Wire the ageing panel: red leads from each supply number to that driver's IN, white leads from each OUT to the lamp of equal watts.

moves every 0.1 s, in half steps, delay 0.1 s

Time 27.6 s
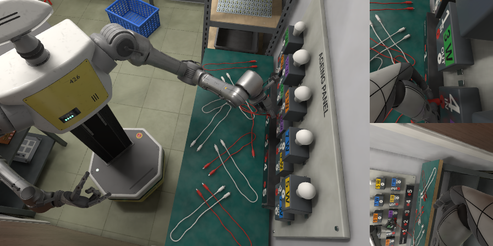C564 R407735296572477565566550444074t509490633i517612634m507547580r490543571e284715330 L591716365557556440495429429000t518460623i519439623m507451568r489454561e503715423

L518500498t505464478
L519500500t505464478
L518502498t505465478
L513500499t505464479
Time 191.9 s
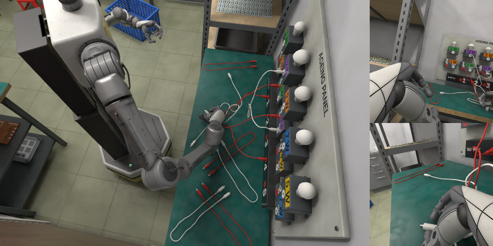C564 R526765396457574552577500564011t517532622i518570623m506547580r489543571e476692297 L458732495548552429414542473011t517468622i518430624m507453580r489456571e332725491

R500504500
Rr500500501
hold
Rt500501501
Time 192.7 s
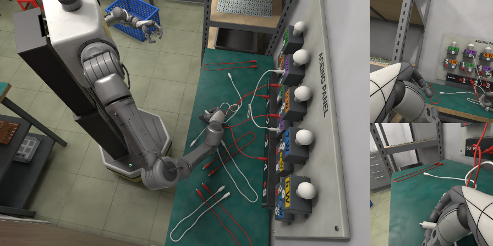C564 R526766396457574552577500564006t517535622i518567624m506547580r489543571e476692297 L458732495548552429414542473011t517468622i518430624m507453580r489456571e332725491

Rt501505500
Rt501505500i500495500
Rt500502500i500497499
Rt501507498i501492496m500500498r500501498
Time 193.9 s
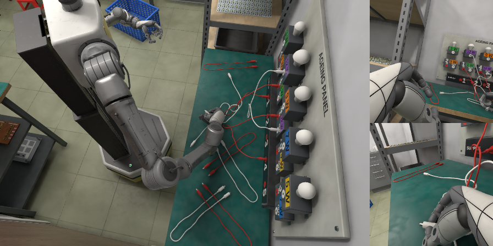C564 R526766396457574552577500564000t518539622i519561624m507547573r489544565e476693297 L458732495548552429414542473011t517468622i518430624m507453580r489456571e332725491

R497486502t501513495m500500497r500501497
R499466506500502500500t501511496i502489495m500501497r500501497
R499446510501506502500t500507498i501493497
R502426518503512505500t500505498i501494497m500501499r500501499
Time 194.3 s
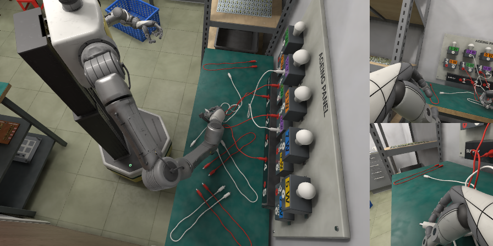C564 R526761397458574552578500563000t518539622i519562624m507547569r489546561e477690296 L458732495548552429414542473011t517468622i518430624m507453580r489456571e332725491

R502418522504518507500t500506498i501493497m500501499
R504428518505524509500t501508497i502492496
R507446512507528512500t501510497i502491496
R509464504507530512500t501511496i502489495
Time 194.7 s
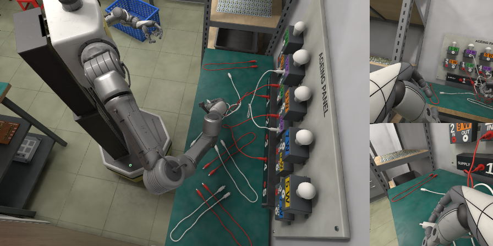C564 R528744401463569562588504548000t518539622i519562624m507548568r489546560e481676291 L458732495548552429414542473011t517468622i518430624m507453580r489456571e332725491

R508476497506532513500t501512496i502488494
R507482496507534515500t501510496i502489494
R509482495508536514500t501509497i502491496
R509482495507536512500t501508497i501492496e484496489
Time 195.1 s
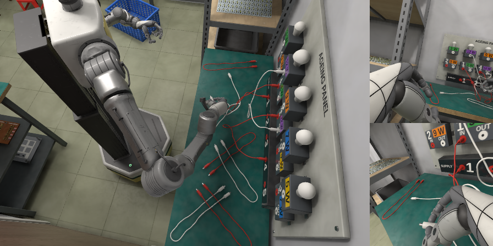C564 R530740401472563572596511527000t518539622i520561624m507548567r489546560e481671290 L458732495548552429414542473011t517468622i518430624m507453580r489456571e332725491

R508482497507534512500t501506498i500494497e478510490
R505484497506534513500t501507497i500492496e476516491
R508480497506536513500t501509497i501491495e472524494
R508480497506536513500t501510496i502489494e469532496
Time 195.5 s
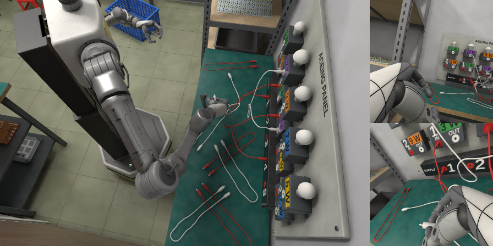C564 R533736400486557581598520502000t518539622i519562624m507548567r489546560e477672288 L458732495548552429414542473011t517468622i518430624m507453580r489456571e332725491

R506480499507534512500t501511496i502488494e468538498
R508480497507534512500t501513495i502487493e472542503
R509480499507536512500t501513496e472550508
R507480500507536512500t501513496e475552513
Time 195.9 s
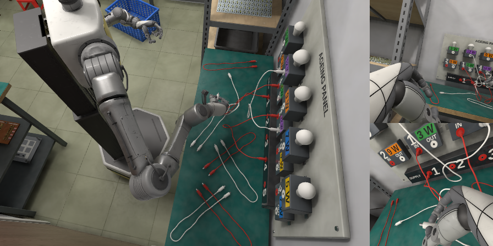C564 R536732399503552586593531479000t518539622i519561624m507548567r489546560e470679287 L458732495548552429414542473011t517468622i518430624m507453580r489456571e332725491

R507480500506534513500t501512496e483548515
R507480500506534513500t501513495e482556520
R507478500507536512500t501513495e477572531
R507478500507536512500t501513495e472584543
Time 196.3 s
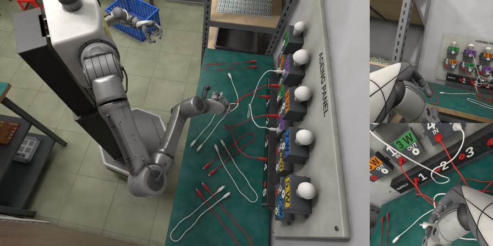C564 R539727399523548585578543455000t518539622i519561624m507548567r489546560e464694292 L458732495548552429414542473011t517468622i518430624m507453580r489456571e332725491

R507480500506534513500t501513495e475590555
R508480502506534513500t501513495e481592568
R508478502507536512500t501513495e486592579
R510478501507536512500t501513495e490588593
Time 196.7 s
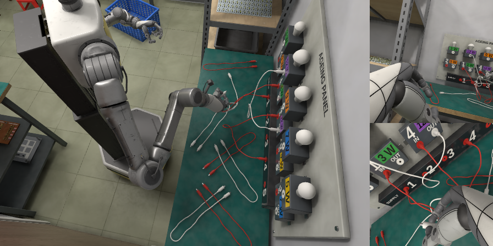C564 R542724398537547580562551441000t518539622i519561624m507548567r489546560e461708301 L458732495548552429414542473011t517468622i518430624m507453580r489456571e332725491

R511478503505536511500t501513495e496584604
R511478503506536513500t501513495e502576614
R511478503507536512500t501513495e507568622
R511478503507536512500t501513495e512558629
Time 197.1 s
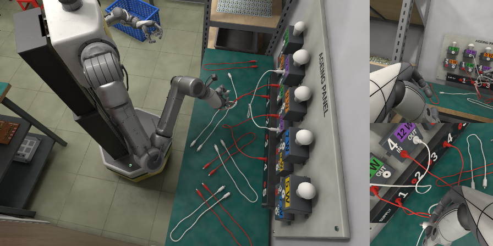C564 R545719398554548569537561430000t518539622i519561624m507548567r489546560e459729328 L458732495548552429414542473011t517468622i518430624m507453580r489456571e332725491

R513478502506536513500t501513495e518544632
R523480500505532511500t501513495e527526620
R538486497504530510500t501513495e536510600
R559492492504526510500t501513495e548496569
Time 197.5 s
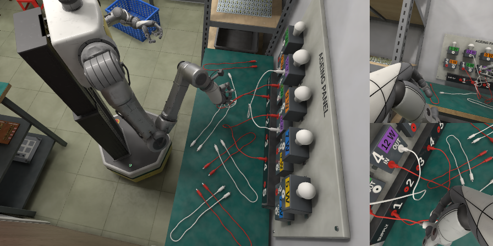C564 R551716397565551557513566426000t518539622i519561624m507548567r489546560e465735353 L458732495548552429414542473011t517468622i518430624m507453580r489456571e332725491

R575498489504522507500t501513495e557484542
R585500485503520505500t501513495e559478527
R587500484503518505500t501513495e561474523
R586498482503518505500t501513495e559472527
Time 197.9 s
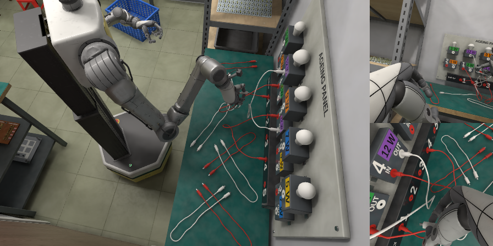C564 R566716394569553550500569427000t518539622i519561624m507548567r489546560e474732359 L458732495548552429414542473011t517468622i518430624m507453580r489456571e332725491

R586498482503518505500t501513495e556474548
R583498486503516505500t501513495e553472547
R577500488502516503500t501513495e549470545
R558498488501514502500t501513495e535476544
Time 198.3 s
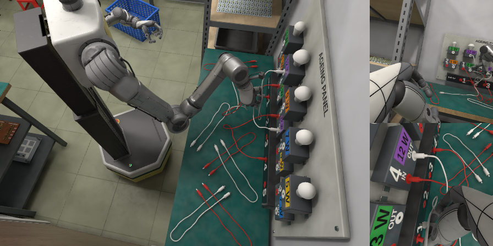C564 R587717390572555542486571430000t518539622i519561624m507548567r489546560e488725369 L458732495548552429414542473011t517468622i518430624m507453580r489456571e332725490

R535498492501508502500t501513495e522484531
R515498498500504500500t501513495
Rt501509497i502491496
Rt500506498i501494497
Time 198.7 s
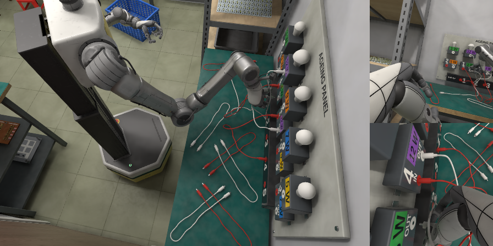C564 R592717390573556539483571431000t518539622i519561624m507548567r489546560e491723373 L458732495548552429414542473011t517468622i518430624m507453580r489456571e332725490

Rt500506498
Rt500506498
Rt500506498
R497496499
R496496498
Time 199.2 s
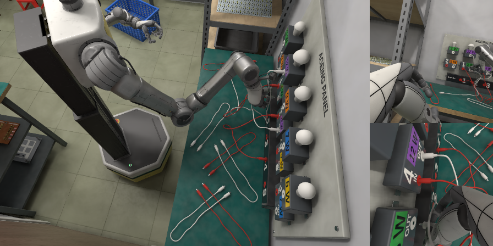C564 R592717390573556539483571431000t518539622i519562624m507548567r489546560e491723373 L458732495548552429414542473011t517468622i518430624m507453580r489456571e332725490

hold
hold
hold
R502498499500502500500
R506498499499504498500
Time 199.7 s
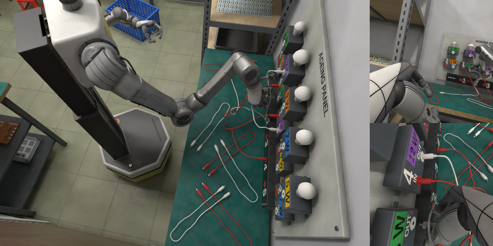C564 R592717389573556539483571431000t518539622i519562624m507548567r489546560e491723374 L458732495548552429414542473011t517468622i518430624m507453580r489456571e332725490

R509496499
R511496498499502498500e505496516
R510498496e505496523
R508498497500502500500e503496520
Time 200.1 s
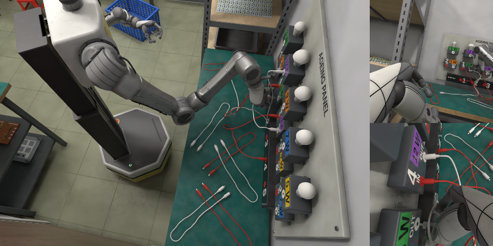C564 R594716389575555537482570431000t518539622i519562624m507548567r489546560e492722376 L458732495548552429414542473011t517468622i518430624m507453580r489456571e332725490

R506498499e505496511
R505498497
hold
Ri501493497
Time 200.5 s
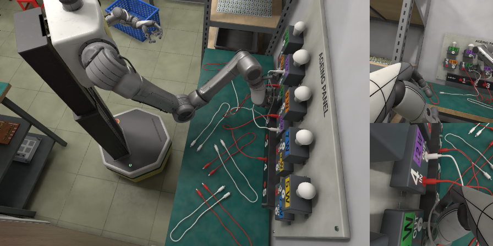C564 R595716389575555537482570431000t518539622i519562624m507548567r489546560e493721378 L458732495548552429414542473011t517468622i518430624m507453580r489456571e332725490

Rt501508497i502491496
Rt501509497i502490495
Rt501513495i503486493m500500501
Rt503523490i505477486m500500502r500500501
Rt504534481i507468475
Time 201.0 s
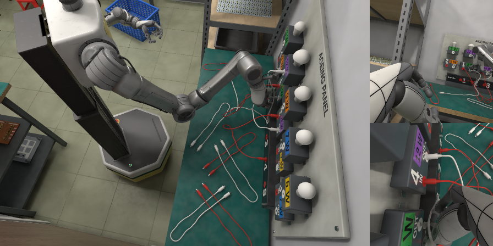C564 R595716389575555537482570431000t518539622i519562624m507548568r489546560e493721378 L458732495548552429414542473011t517468622i518430624m507453580r489456571e332725490

R502498499t505536480i507468474
R503498498t505536479m500500499
R507498496t505535479r500500499
R511498495t505535479
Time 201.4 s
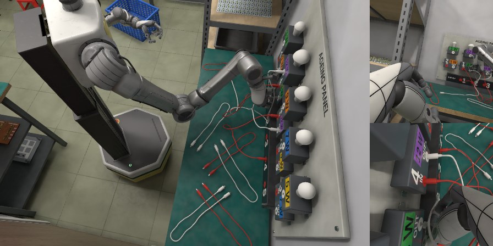C564 R596716389575555537482570431000t518540622i519561623m507548569r489546561e493721378 L458732495548552429414542473011t517468622i518430624m507453580r489456571e332725490

R516500495t505535479
R517500494t505535480
R519500493t505535480i508467475
R515500493t505535480
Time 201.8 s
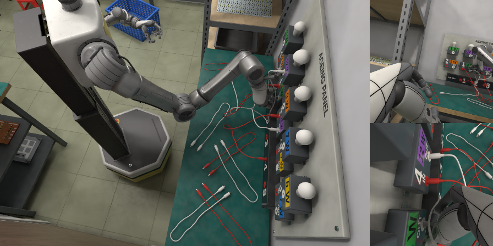C564 R597716389575555537482570431000t518540622i519561623m507548568r489546560e494720378 L457732495548552429414543472011t517468622i518430624m507453580r489456571e332725491

R515498493t505535479
Rt505535479
Rt505534480
Rt505534480
Rt505534480
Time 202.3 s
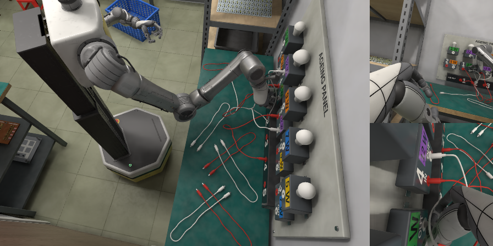C564 R598716389575556537482570431000t518540622i519562623m507548568r489546560e495720378 L457732495548552429414543472011t517468622i518430624m507453580r489456571e332725491

R513500494t503525487i506475484m500500502r500499502
R510500494t500507496i502492495m500498507r500498506
R507498496t499493500i499506500m500500509r500498507
R503498498t499491501i499509501m500499508r500499506
R493496500t498491501i498510502m499501504r500499506
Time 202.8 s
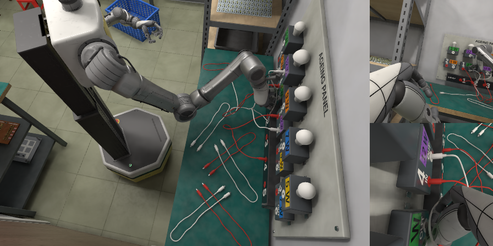C564 R599716388575555537482570431005t517536621i519566623m507547577r489544567e495720378 L458732495548552429414542473011t517468622i518430624m507453580r489456571e332725491

R480492498i499506501m499500502
R467486497500498500500t500499500i500501500m500500502
R456484497497496499500m500500502
R447482505495488496500t500503499i500496499e471520487
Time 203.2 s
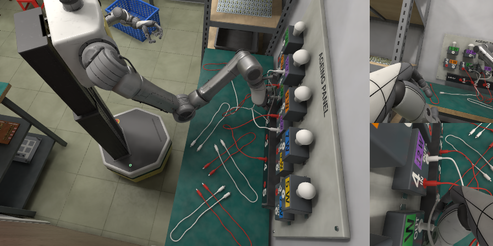C564 R594715388575555537483570431012t516531622i518571624m507547579r489543571e493721378 L458732495548552429414542473011t517468622i518430624m507453580r489456571e332725490

R439484516493478493500t501508498i501492497m500500498r500500497e462526481
R433486525492472491500t501511497i502489496m500500496e457530480
R430488531489468490500t500508498i501493497r500500497e454530475
R432490535488466488500t499494502i499505503m500500502r500500502e458526462
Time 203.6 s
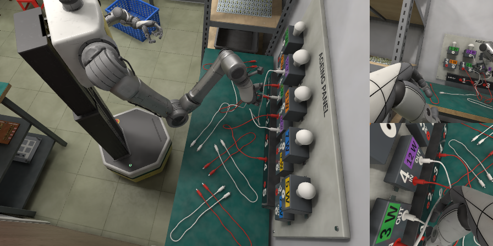C564 R580711393571553546499566425000t518539620i519562621m507547577r489543569e485727374 L458732495548552429414542473011t517468622i518430624m507453580r489456571e332725490

R432490535490466487500m500500502e457524461
R432490535490466487500i499507503m500500502e458522467
R430490536488466488500m500500502e461518470
R430490536489464490500e462514472
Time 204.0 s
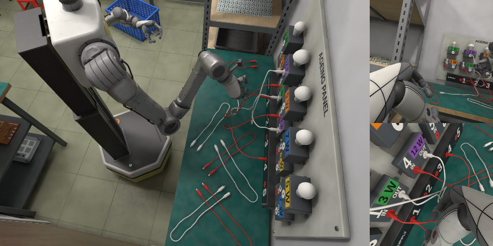C564 R563709402562552559526557422010t517532622i518569624m507547579r489543571e473733365 L458732495548552429414542473011t517468622i518430624m507453580r489456571e332725491

R433488537491464489500e463512471
R433488537490464487500e468510471
R436490537488466488500e475508471
R455492545488466488500e488502477
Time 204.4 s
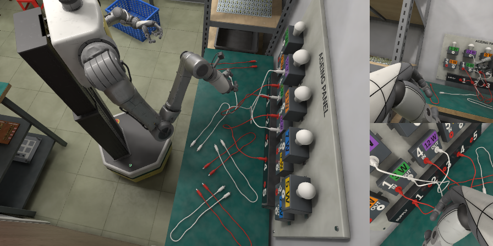C564 R548707410550553569550547427011t517532622i518569624m507547580r489543571e466735359 L458732495548552429414542473011t517468622i518430624m507453580r489456571e332725491

R474494554491464489500e503496482
R497496563491464489500e520492490
R515498570490466487500e534486498
R523498575490466487500e540482501
